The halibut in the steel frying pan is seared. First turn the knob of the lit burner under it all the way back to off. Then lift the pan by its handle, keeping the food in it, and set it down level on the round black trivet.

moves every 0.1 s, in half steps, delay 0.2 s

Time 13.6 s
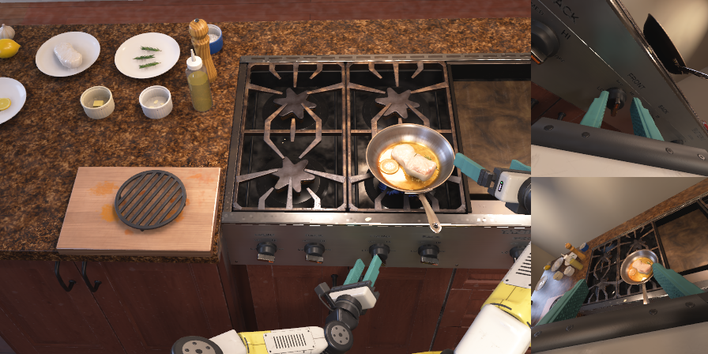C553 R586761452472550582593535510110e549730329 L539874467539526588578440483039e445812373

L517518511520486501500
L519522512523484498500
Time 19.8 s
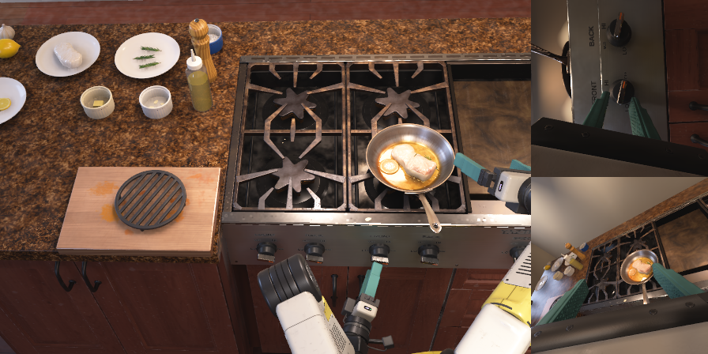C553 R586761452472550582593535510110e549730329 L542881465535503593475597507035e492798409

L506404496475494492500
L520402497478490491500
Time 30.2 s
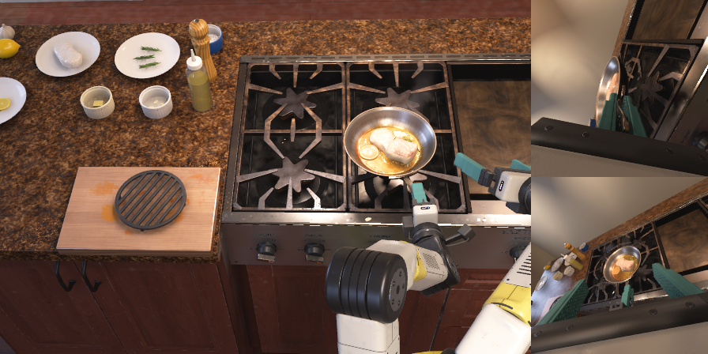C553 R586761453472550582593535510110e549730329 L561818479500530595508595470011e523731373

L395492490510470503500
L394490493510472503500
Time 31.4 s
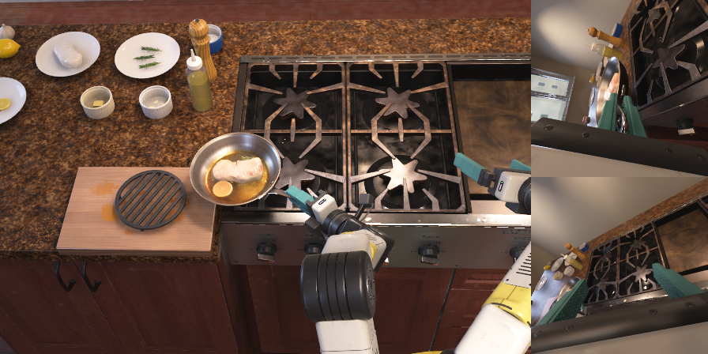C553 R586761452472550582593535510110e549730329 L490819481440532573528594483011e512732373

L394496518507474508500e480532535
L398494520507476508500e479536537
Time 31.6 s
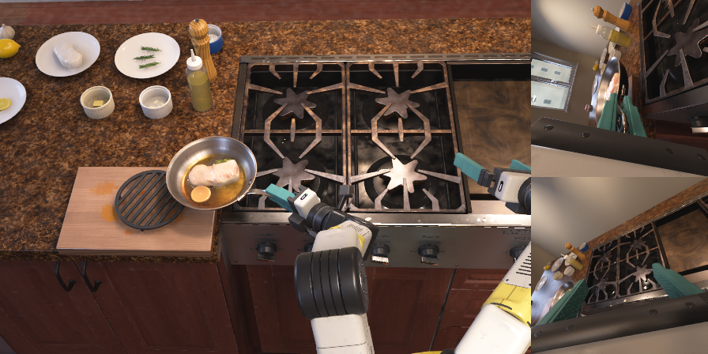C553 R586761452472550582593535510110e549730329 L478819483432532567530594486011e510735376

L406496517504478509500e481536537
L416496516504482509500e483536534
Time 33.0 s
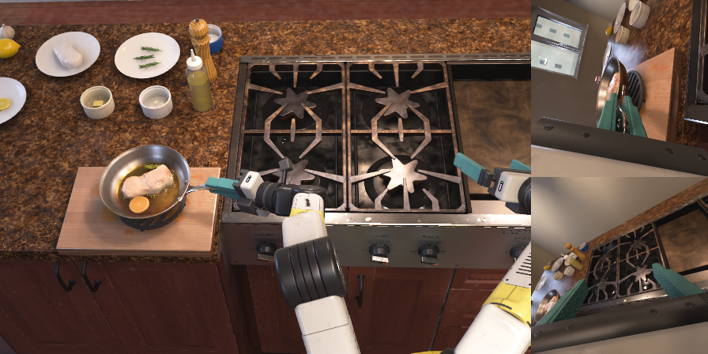C553 R586761452472550582593535510110e549730329 L445820490416530546531595493011e502747388

hold
hold
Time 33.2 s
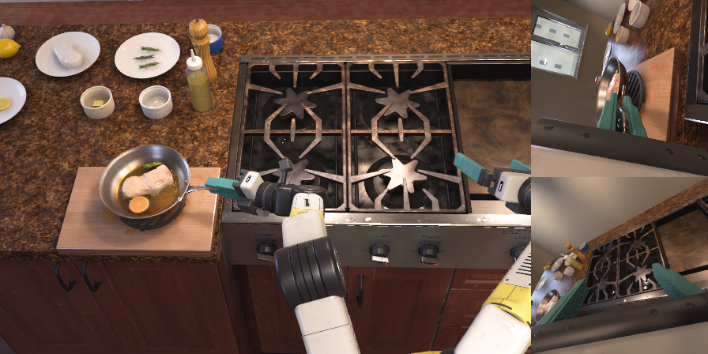C553 R586761452472550582593535510110e549730329 L445820490416530546531595492011e502747388

hold
L501492498501500512500
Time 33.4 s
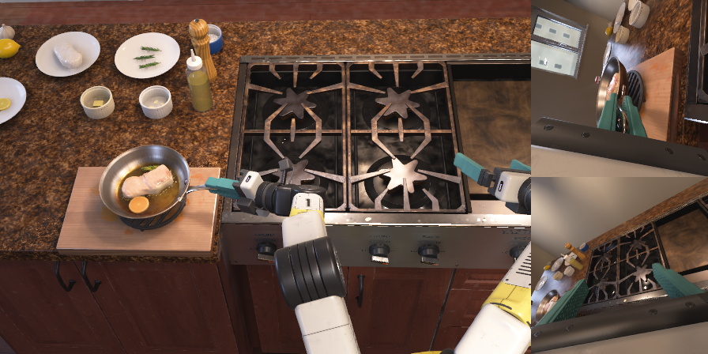C553 R586761452472550582593535510110e549730329 L445820490416531546531595492011e502747388

hold
hold
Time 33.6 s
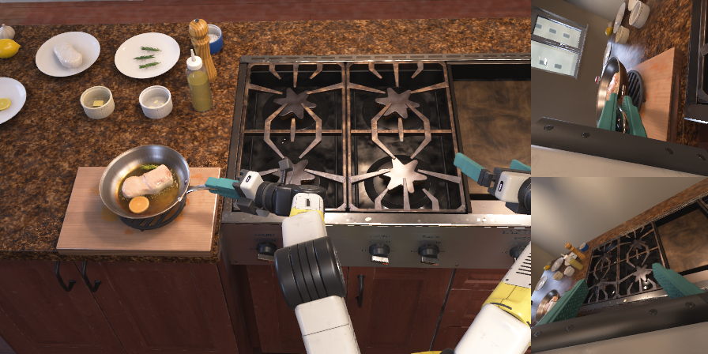C553 R586761452472550582593535510110e549730329 L445820490416530546531595492011e502747388

hold
hold
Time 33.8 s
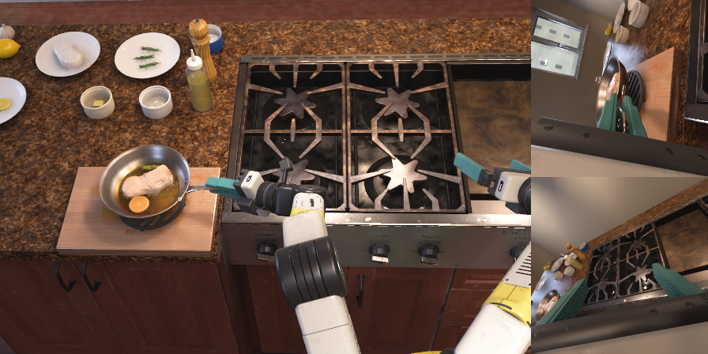C553 R586761452472550582593535510110e549730329 L445820490416530546530595492011e502747388

hold
hold
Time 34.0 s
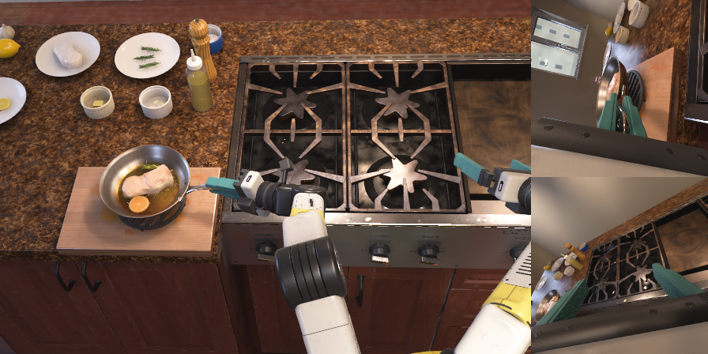C553 R586761452472550582593535510110e549730329 L445820490416530546530595492011e502747388

hold
hold
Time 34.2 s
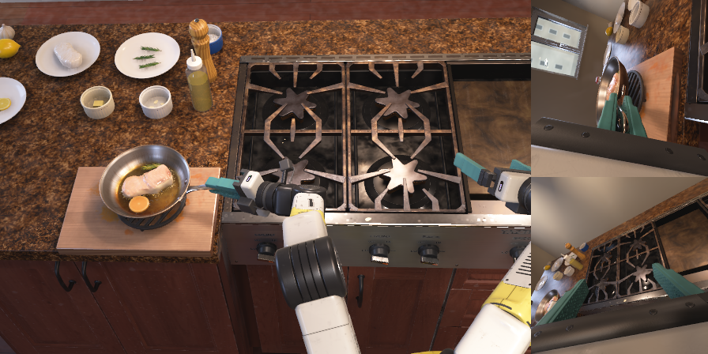C553 R586761452472550582593535510110e549730329 L445820490416530546530595492011e502747388

hold
hold
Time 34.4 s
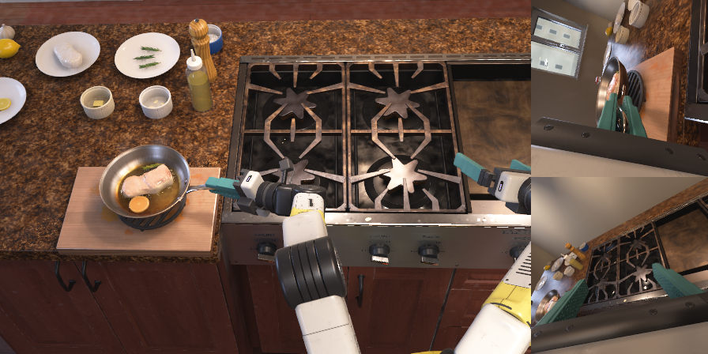C553 R586761452472550582593535510110e549730329 L445820490416530546530595492011e502747388

hold
hold
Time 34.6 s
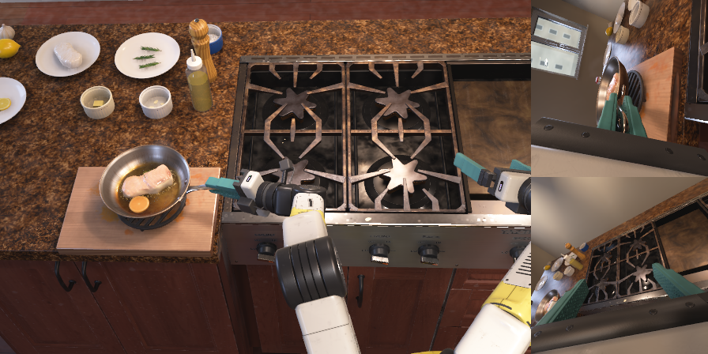C553 R586761452472550582593535510110e549730329 L445820490416530546530595492011e502747388

hold
hold
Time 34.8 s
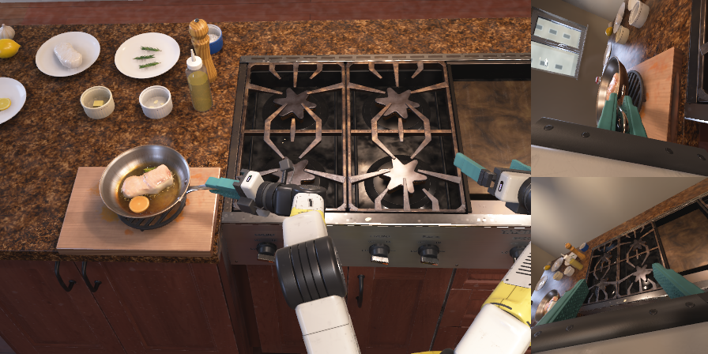C553 R586761452472550582593535510110e549730329 L445820490416530546530595492011e502747388

hold
hold
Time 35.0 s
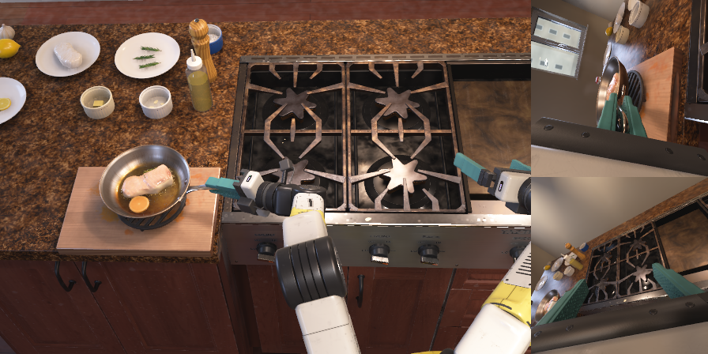C553 R586761452472550582593535510110e549730329 L445820490416530546530595492011e502747388

hold
hold
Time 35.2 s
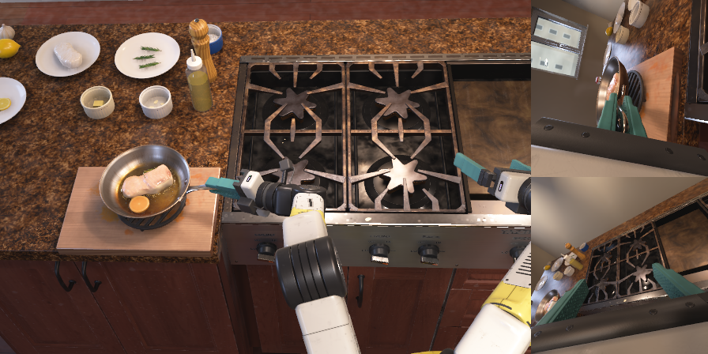C553 R586761452472550582593535510110e549730329 L445820490416530546530595492011e502747388

hold
hold
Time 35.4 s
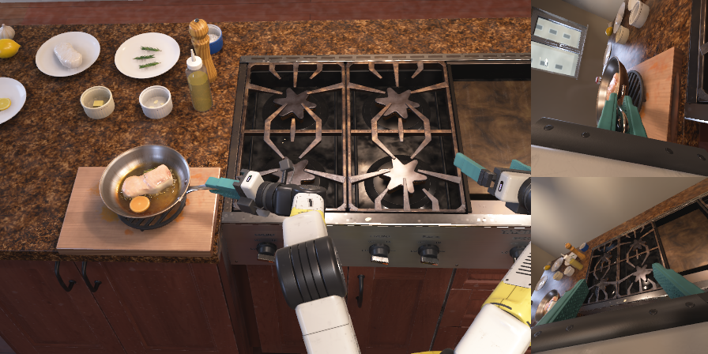C553 R586761452472550582593535510110e549730329 L445820490416530546530595492011e502747388

hold
hold
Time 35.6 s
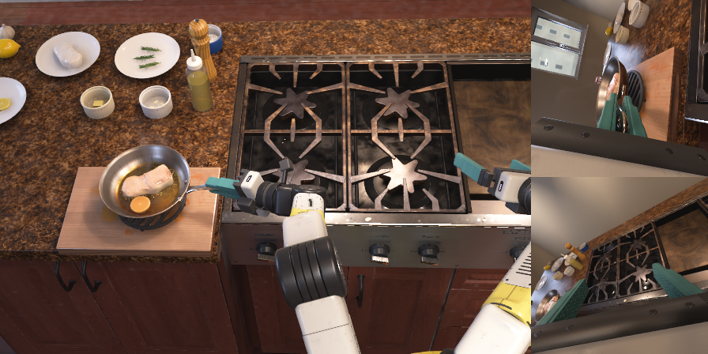C553 R586761452472550582593535510110e549730329 L445820490416530546530595492011e502747388

hold
L499498497
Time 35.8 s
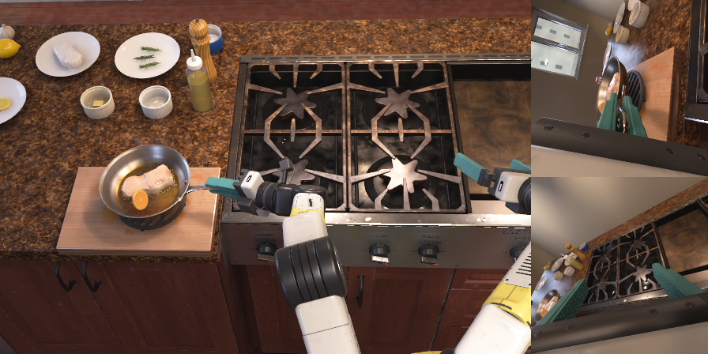C553 R586761452472550582593535510110e549730329 L445820490416530546530595492011e502747388

L499504497
L499514497
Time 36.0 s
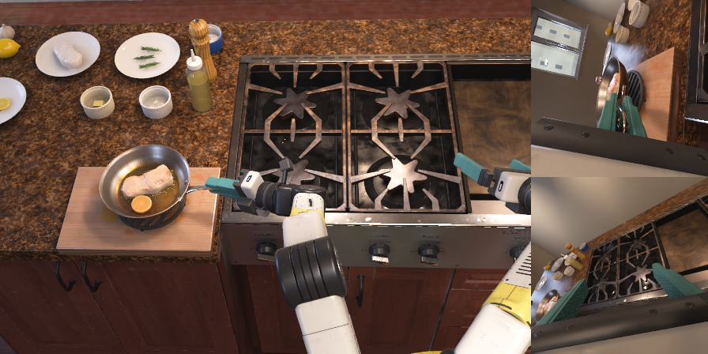C553 R586761452472550582593535510110e549730329 L445820490416530546530595492011e502747388

L501518498
L502518496
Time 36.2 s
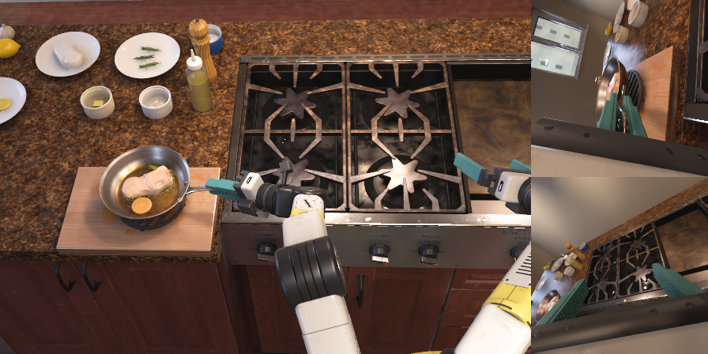C553 R586761452472550582593535510110e549730329 L445822490416530546530595492011e502748388

L500514496
L499508497
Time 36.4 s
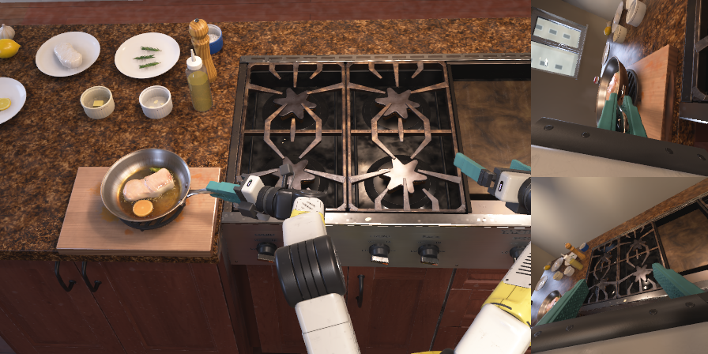C553 R586761452472550582593535510110e549730329 L445825490416530546530595492011e502749390

L498506499
hold
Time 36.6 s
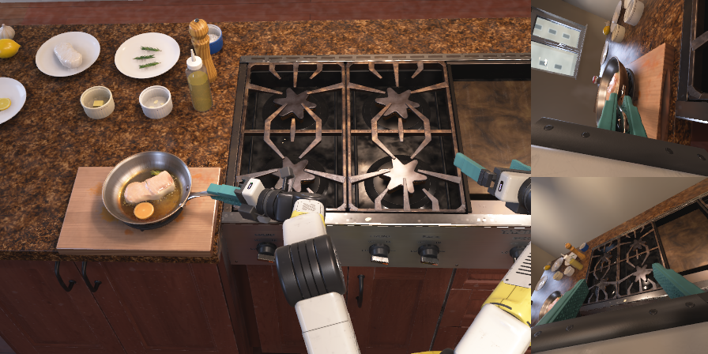C553 R586761452472550582593535510110e549730329 L445827490416530546530595492011e502750390

hold
hold
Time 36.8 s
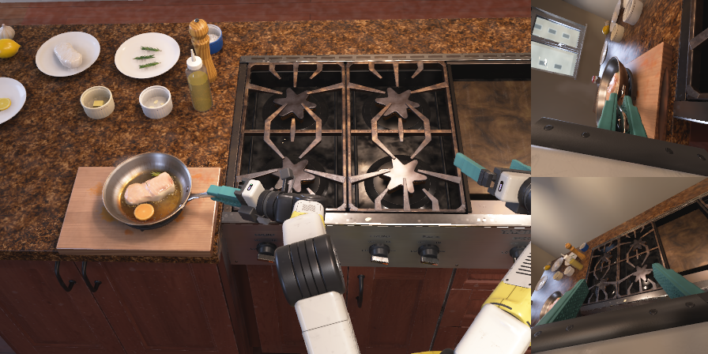C553 R586761452472550582593535510110e549730329 L445828490416530546530595492010e502751391

hold
hold
